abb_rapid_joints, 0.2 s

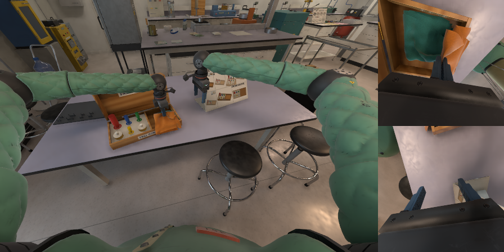R joints 88 33 -88 98 88 -91 -51, 802 -65 192, 0 0 -100, 89 45 0, 81. L joints 92 43 -103 107 88 -78 1, 748 158 102, 0 -1 -100, -89 -45 1, 3. Torso joints 615. Base. Head 0 46. Camera 146 1 625, 69 0 -72, 0 -100 0
T_ROB_R: MoveAbsJ [88.2,32.6,-88.3,97.9,87.8,-90.7,-51.4], vmax, fine, tool0;
T_ROB_R: g_MoveTo 80.8;
T_ROB_L: MoveAbsJ [92.0,42.7,-103.1,107.0,87.7,-77.8,1.0], vmax, fine, tool0;
T_ROB_L: g_MoveTo 2.6;
Set_torso [615.3];
Set_base [0.0,0.0,0.0];
Set_head [-0.1,45.7];

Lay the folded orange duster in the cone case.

T_ROB_R: MoveAbsJ [88.4,32.6,-88.3,97.9,87.9,-90.8,-51.4], vmax, fine, tool0;
T_ROB_L: MoveAbsJ [91.6,42.4,-103.9,104.2,87.5,-76.7,-1.3], vmax, fine, tool0;
T_ROB_L: g_MoveTo 1.1;
Set_torso [613.1];
